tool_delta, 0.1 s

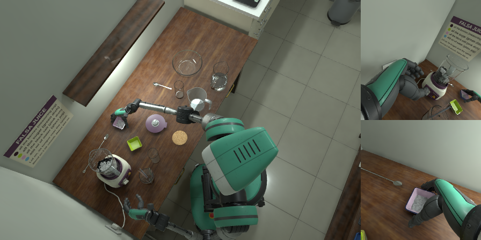R -471 1767 686, -18 86 -47, -92 1 38, 96, tips 15 -12 123, 21 104 125, 4 106 126, -12 107 121, -28 104 102. L -301 1491 170, -33 54 77, 92 0 40, 38, tips 15 -20 124, 21 -73 126, 4 -74 126, -13 -74 122, -28 -76 110. Base. Camera 1794, -4 93 37, 100 4 0

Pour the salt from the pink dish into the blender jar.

R499500501500500500500t500500500i500501500m500500500r500500500l500500500 L500500500t500500500r500500500l500500500 B500500500
